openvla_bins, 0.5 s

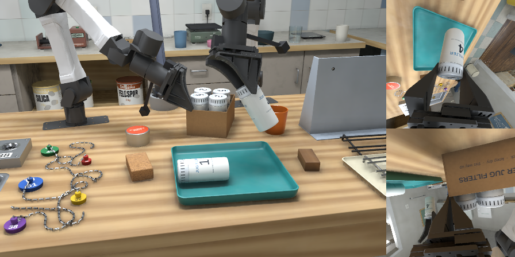R -12 -58 1052, 87 48 -4, 24 -36 90, 2. L 127 -87 852, -6 100 -5, 23 -3 -97, 51. Camera 426, -1 -93 -38

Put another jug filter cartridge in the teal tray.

128 128 128 128 128 128 0 132 192 107 130 149 98 165
